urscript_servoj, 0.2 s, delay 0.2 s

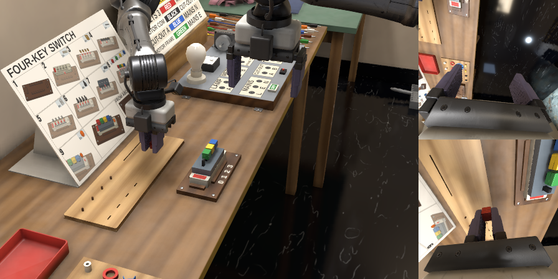R joints 4 43 -33 104 38 -84 34, 366 -313 893, 0 0 -100, 0 100 0, 15. L joints 70 11 -80 94 71 -97 80, 477 -40 1141, 0 0 -100, 0 100 0, 94. Torso joints 552. Base. Camera 1263 150 1528, -80 -29 -53, -35 94 0
servoj([0.0779, 0.7436, -0.5710, 1.8221, 0.6618, -1.4636, 0.5908]) # right
rq_move(213) # right
servoj([1.2198, 0.1918, -1.4009, 1.6411, 1.2324, -1.6891, 1.4002]) # left
rq_move(0) # left
set_torso([0.552])
set_base([0.000, 0.000, 0.0000])

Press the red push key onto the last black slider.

servoj([0.1089, 0.6339, -0.6413, 1.8810, 0.5695, -1.5644, 0.6946]) # right
rq_move(254) # right
set_base([0.000, 0.000, 0.0001])
